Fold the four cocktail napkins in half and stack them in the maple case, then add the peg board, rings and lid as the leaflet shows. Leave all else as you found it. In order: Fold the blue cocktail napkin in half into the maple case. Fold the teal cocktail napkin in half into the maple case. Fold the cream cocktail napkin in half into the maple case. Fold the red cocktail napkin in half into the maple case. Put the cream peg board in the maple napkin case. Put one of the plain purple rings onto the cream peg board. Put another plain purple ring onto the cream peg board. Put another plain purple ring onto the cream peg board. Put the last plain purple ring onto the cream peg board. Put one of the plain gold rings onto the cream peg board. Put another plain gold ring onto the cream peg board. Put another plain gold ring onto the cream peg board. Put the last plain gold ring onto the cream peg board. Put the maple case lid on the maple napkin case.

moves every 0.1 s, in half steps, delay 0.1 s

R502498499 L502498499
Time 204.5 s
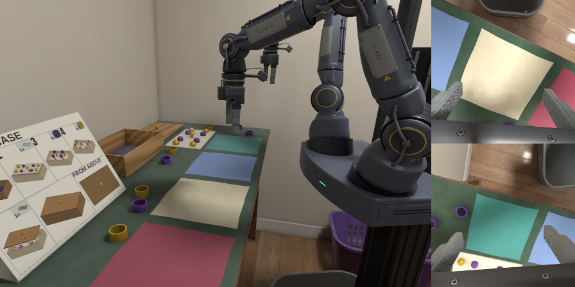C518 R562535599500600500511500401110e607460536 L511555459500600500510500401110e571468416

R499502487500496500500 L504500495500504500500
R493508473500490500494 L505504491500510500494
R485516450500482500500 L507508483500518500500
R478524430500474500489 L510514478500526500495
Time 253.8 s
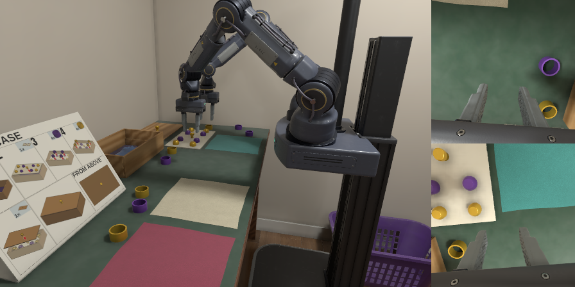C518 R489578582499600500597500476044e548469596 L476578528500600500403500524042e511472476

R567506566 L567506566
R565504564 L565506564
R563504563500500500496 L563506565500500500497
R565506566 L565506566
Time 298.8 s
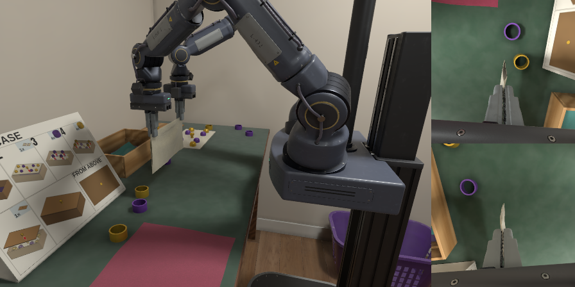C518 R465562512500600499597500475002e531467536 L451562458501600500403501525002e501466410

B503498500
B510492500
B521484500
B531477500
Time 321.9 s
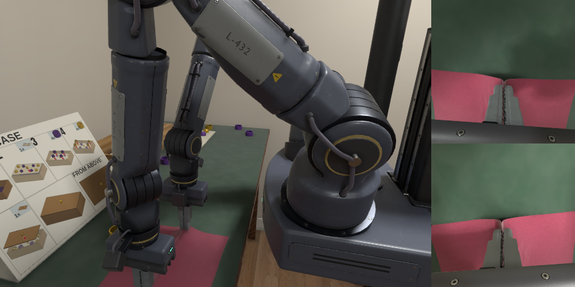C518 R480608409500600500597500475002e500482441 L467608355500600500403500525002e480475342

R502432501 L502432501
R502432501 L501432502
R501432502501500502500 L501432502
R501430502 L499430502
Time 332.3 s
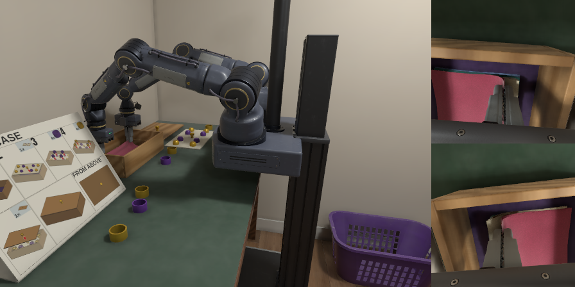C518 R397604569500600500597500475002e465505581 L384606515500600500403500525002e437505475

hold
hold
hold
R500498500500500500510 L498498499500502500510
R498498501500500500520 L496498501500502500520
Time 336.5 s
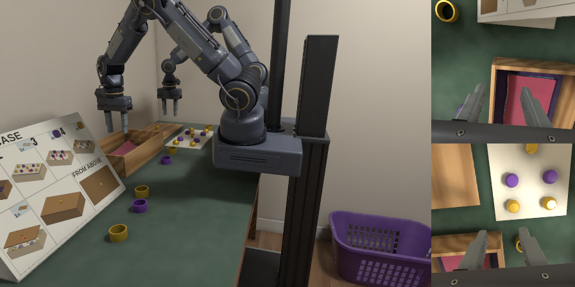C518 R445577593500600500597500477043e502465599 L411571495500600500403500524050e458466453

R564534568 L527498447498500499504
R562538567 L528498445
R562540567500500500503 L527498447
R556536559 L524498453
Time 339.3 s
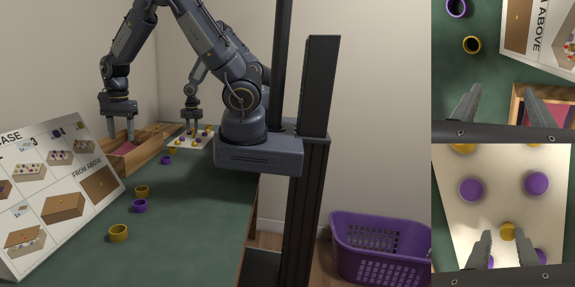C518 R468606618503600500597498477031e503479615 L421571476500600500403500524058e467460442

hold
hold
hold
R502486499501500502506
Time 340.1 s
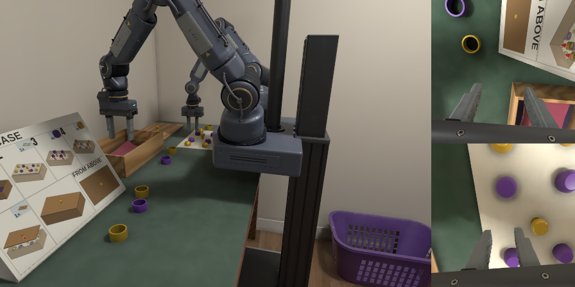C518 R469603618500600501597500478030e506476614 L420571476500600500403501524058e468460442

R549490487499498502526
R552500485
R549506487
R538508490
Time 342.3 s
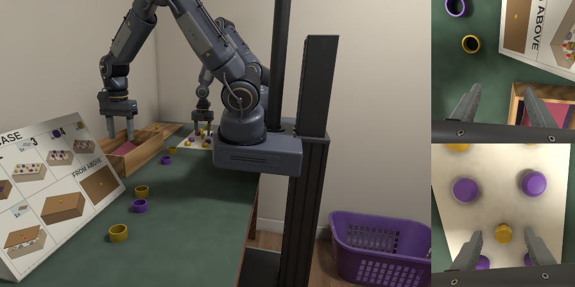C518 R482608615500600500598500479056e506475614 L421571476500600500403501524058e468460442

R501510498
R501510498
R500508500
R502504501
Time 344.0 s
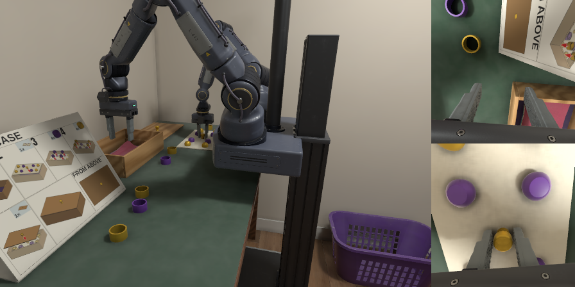C518 R482612615500600499598500479028e505478615 L421571476500600500403501524058e468460442

hold
R502500501500500500497
hold
R502500501502500501490
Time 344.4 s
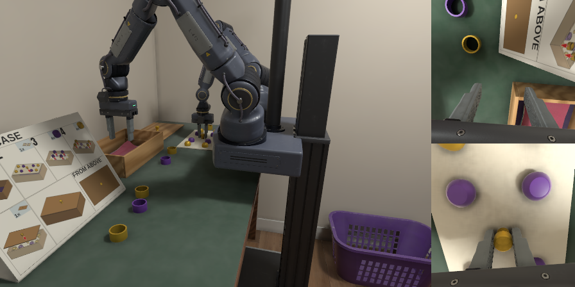C518 R482612615500600499598499479024e505478616 L421571476500600500403501524058e468460442

R502500501502500501490
hold
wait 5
R502488499
R502472499
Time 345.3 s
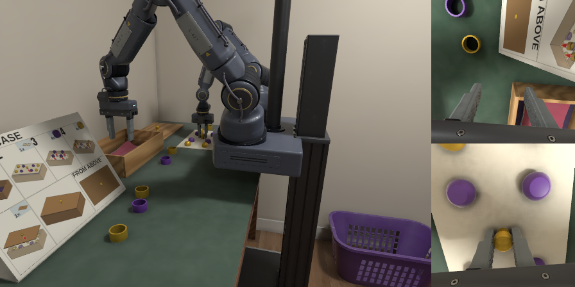C518 R482612615500600500598500479023e504478615 L421571476500600500403501524058e468460442

R499452498
R499436498
R497428495
R496428493
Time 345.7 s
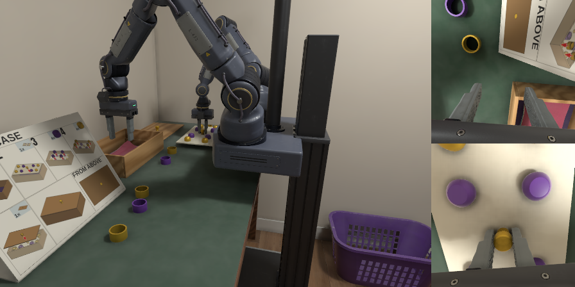C518 R482604615500600500598500479023e510472613 L420571476500600500403501524058e468460442

R493432490
R487436486
R481448478
R473462470
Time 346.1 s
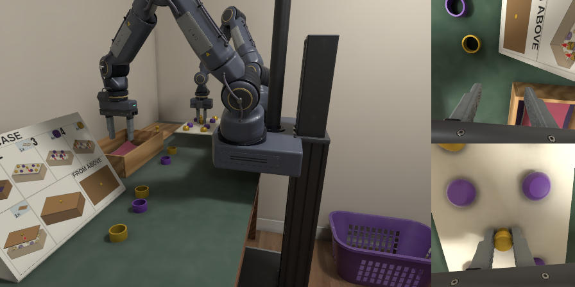C518 R480590613500600500598500479023e519463609 L421571476500600500403501524058e468460442

R461474462
R454484456
R453488452
R453490452
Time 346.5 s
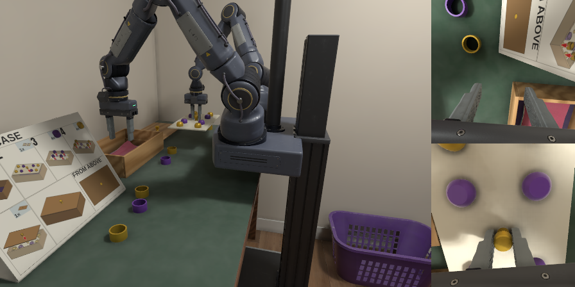C518 R473584606500600500598500479023e517461605 L420571476500600500403501524058e468460442

R453490452499498502500
R453490452
R453490454
R453494454
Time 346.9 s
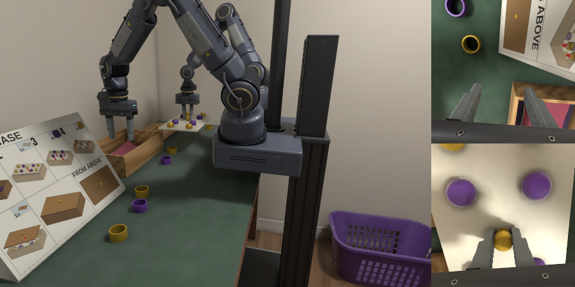C518 R463583596500600500598500479023e511462602 L420571476500600500403501524058e468460442

R451496453
R453496454
R451496453499502502500
R451496453
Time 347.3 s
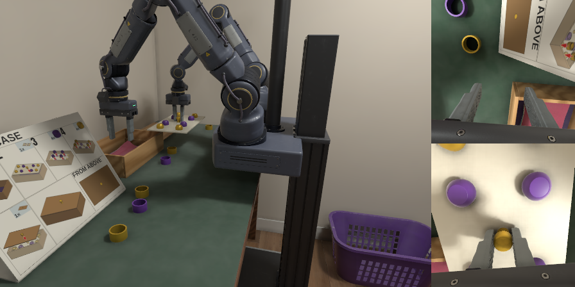C518 R453582587500600500598500479023e503464599 L420571476500600500403501524058e468460442

R453498454
R453498454
R453496454500500500500
R453496454
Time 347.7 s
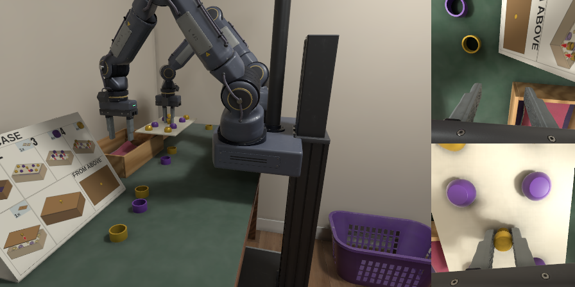C518 R442583577500600500598500478023e494467594 L420571476500600500403500524058e468460442

R451496451
R453498454
R452496456
R450496455
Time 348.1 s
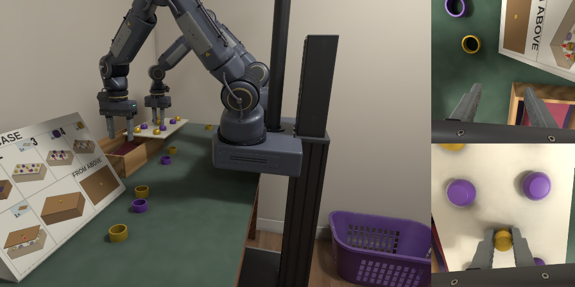C518 R432582568500600500598500478023e487471589 L420571476500600500403501524058e468460442

R452496456
R453496454500502500500
R451496453
R451496453
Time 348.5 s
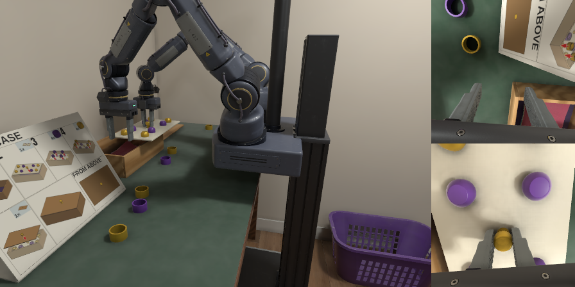C518 R422582559500600500598500478023e480476583 L420571476500600500403500524058e468460442

R451498453499500502500
R453498454
R454502456
R456506457
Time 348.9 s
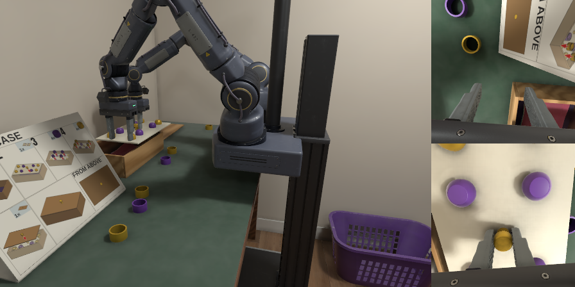C518 R411582549500600500597500477023e473482575 L420571476500600500403500524058e468460442

R464512465
R469518471
R479518480
R487514486
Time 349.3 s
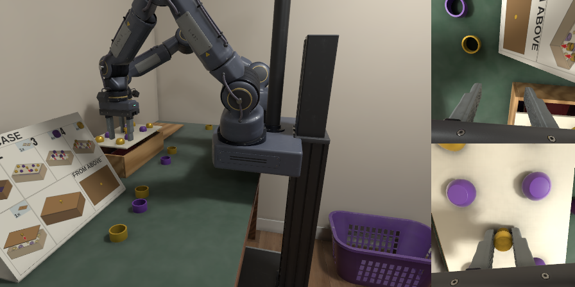C518 R403585541500600500597500477023e467490569 L420571476500600500403500524058e468460442

hold
hold
hold
hold
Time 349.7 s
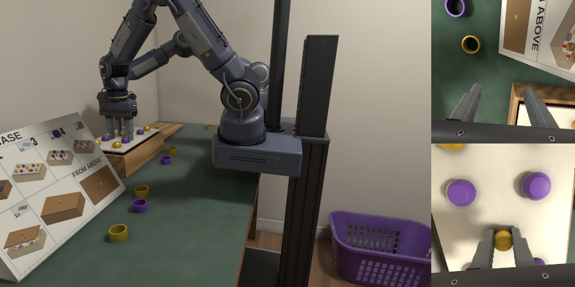C518 R401587540499600500597500477023e466492567 L420571476500600500403501524058e468460442

hold
hold
R501496502
hold
R503496503
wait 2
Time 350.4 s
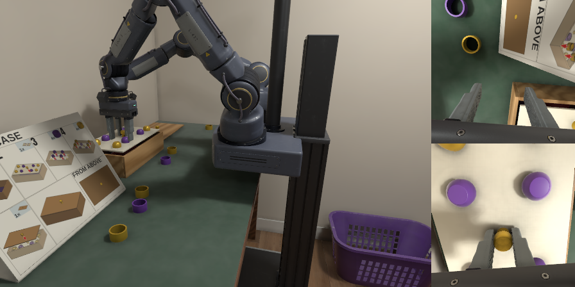C518 R401587540500600500597500477023e466492567 L420571476500600500403501524058e468460442

hold
R502498501500502500500
R500500500
R500504500
R502504499
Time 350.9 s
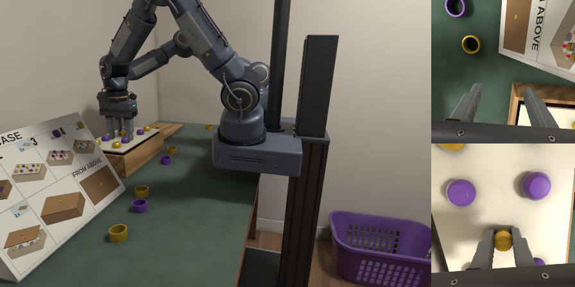C518 R401588540500600500597500476023e466493567 L420571476500600500403501524058e468460442

R504504501
R502504501
R502504501
R502504501
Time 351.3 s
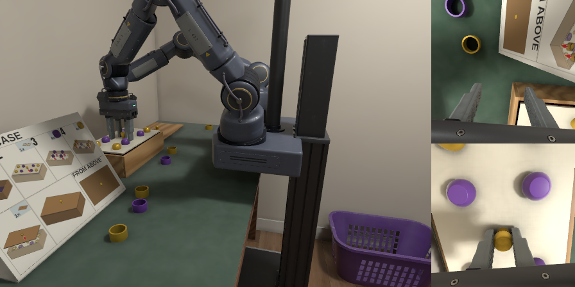C518 R401589540500600500597500476023e465493567 L420571476500600500403501524058e468460442

R502504501
R504504501
R502504501
R502504501
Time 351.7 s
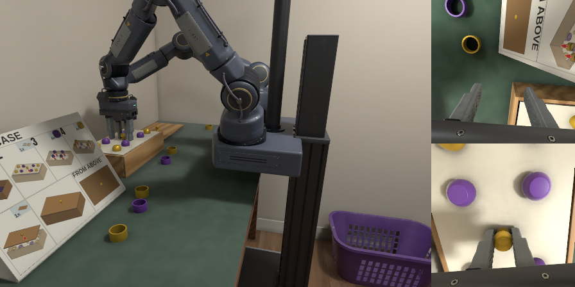C518 R401591540500600500597500476023e465494567 L420571476500600500403501524058e468460442

R502504501
R504504501
R504502501
hold
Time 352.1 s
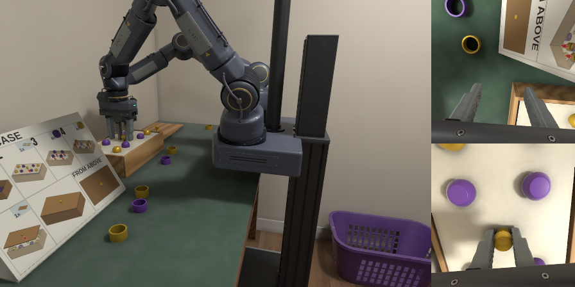C518 R401592540500600500597500476023e465495566 L420571476500600500403501524058e468460442

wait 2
R502498501501500498500
R502504501
R502508499
R502508501
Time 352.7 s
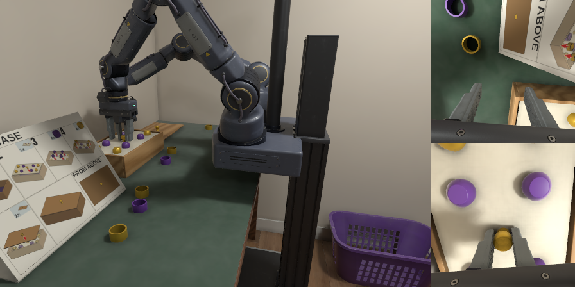C518 R401593540501600500597499476023e464496566 L420571476500600500403501524058e468460442

R502508501
R502508501
R502508501
R504508501
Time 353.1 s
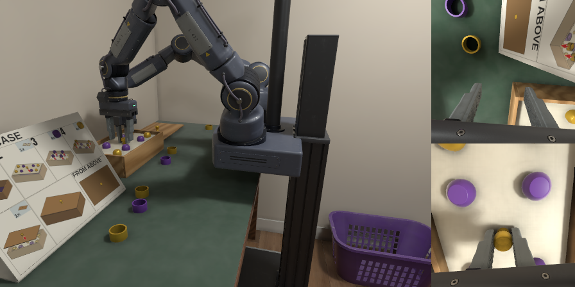C518 R401596540501600500597499476023e464498566 L420571476500600500403501524058e468460442

R504510501
R502508501
R502508501
R502506501
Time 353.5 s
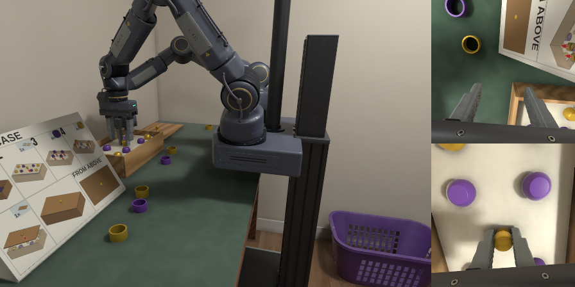C518 R401598540501600500597499476023e463499566 L420571476500600500403501524058e468460442

R504506501
R502504501
R502504501
R502504501
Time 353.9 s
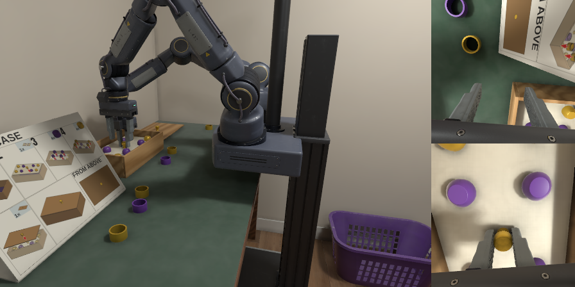C518 R401600540501600500597499476023e463500565 L420571476500600500403501524058e468460442

R504504501
R502502501
R502502501
R502500501
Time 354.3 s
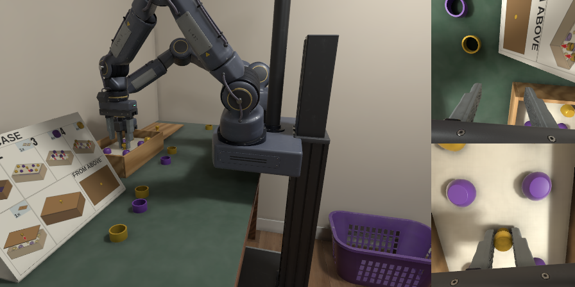C518 R401602540501600500597499476023e462501565 L420571476500600500403501524058e468460442

R504502501
hold
R504506501
hold
R502496501
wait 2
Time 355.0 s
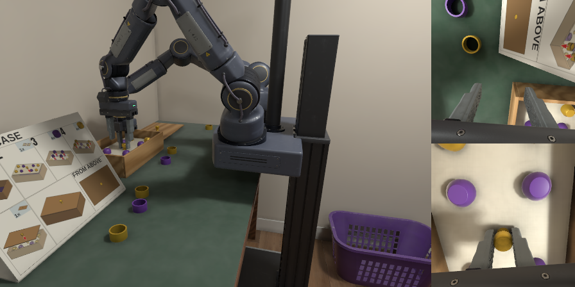C518 R401602540500600500597500476023e462502565 L420571476500600500403501524058e468460442

R504496501
hold
hold
R501498502
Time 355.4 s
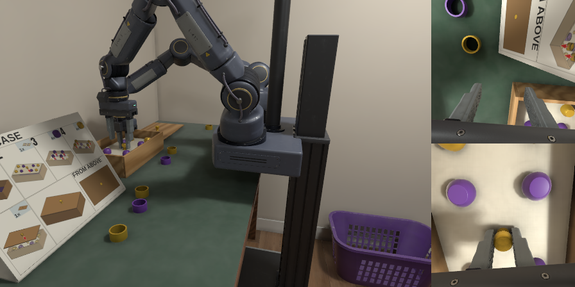C518 R401602540501600500597499476023e462501565 L420571476500600500403501524058e468460442

R501500502
hold
R502502501
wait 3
R502506501499500502510 L507502491
R502506501499498502519 L513506483
L521510470
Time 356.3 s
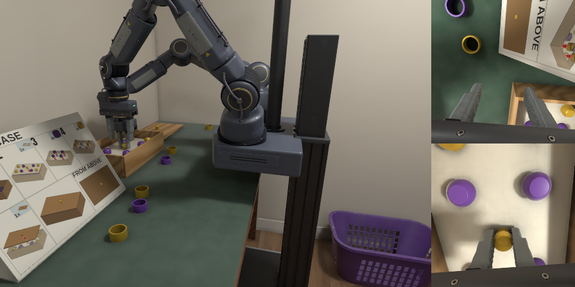C518 R401602540500600500597500476023e462501565 L421571475500600500403501524058e468460442

R502506501501500502524 L525512461
R502498501 L531514455
R504492501500500500500 L532514453500500500503
R502486501 L531516455
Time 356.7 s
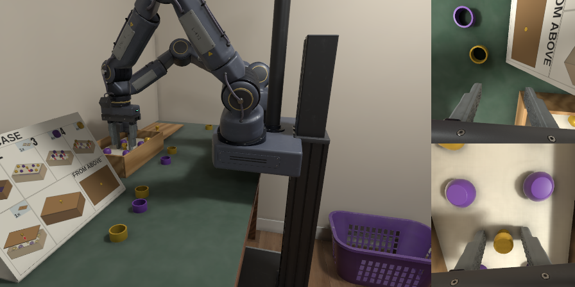C518 R401603540499600500597501477048e462501565 L425574468500600500403501524058e471459438

R502480501 L529516454
R502470501 L529516456
R504462501 L529514454
R502460501 L531516457499500502500
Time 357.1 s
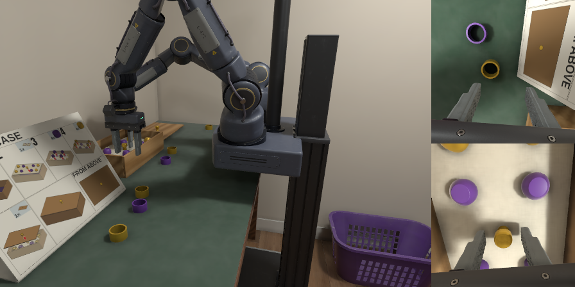C518 R401599540500600500597500477048e463499566 L431578458501600500403501524061e474458434

R503462503500500500506 L531516457
R505458505 L528520460
R507448510500500500509 L525526461
R512444516 L522532467
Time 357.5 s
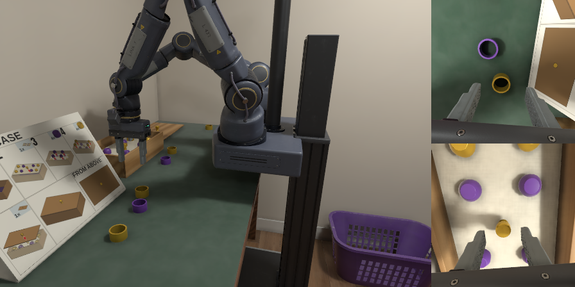C518 R401591540500600500597500477048e465494567 L437581449500600500403500524061e477458431

R514450525500500500509 L520536472
R519454536 L520542474
R522460541 L517546478
R522464541 L514542479
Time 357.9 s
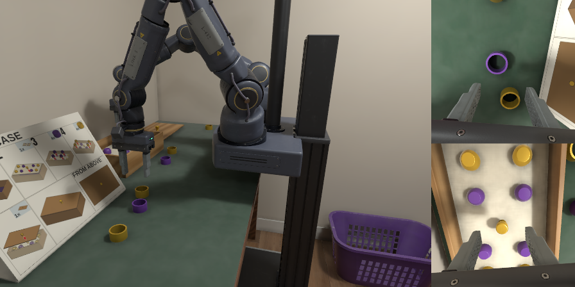C518 R403581545500600500597500477060e469487570 L440589443500600500403500524061e473461429

R519470536 L513536483
R515478527 L510526488
R511486520500500500503 L508518492
R507494510
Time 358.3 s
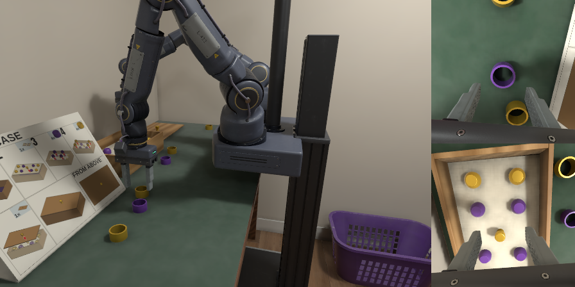C518 R407575552500600500597501477060e474481576 L443597439500600500403500524061e468465428

R503496505
hold
hold
hold
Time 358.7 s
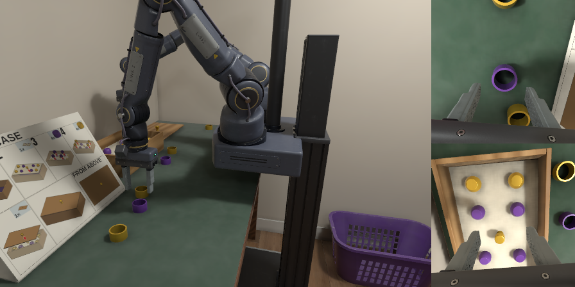C518 R407574553500600500597500477063e474480576 L443598439500600500403500524061e467466428

hold
R515500513
R530500527 L500500500
R552500546
R565502558 L502500501500498500500
R573504566
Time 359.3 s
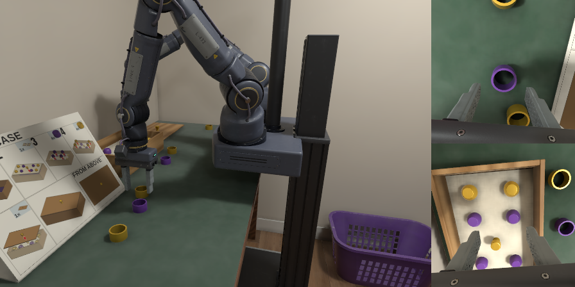C518 R413574558500600500597501477063e478477580 L443598439500600500403500524061e467466428

R576504569 L501500502500500500503
R575504567
R573504566
R575504567 L502500501
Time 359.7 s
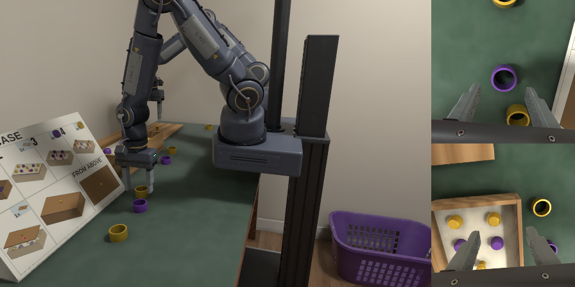C518 R427575571499600500597501477063e488470589 L443599439500600500403500523061e467466428

R573502566 L502500501
R573504566
R575504567500500500503 L500500500
R575504565
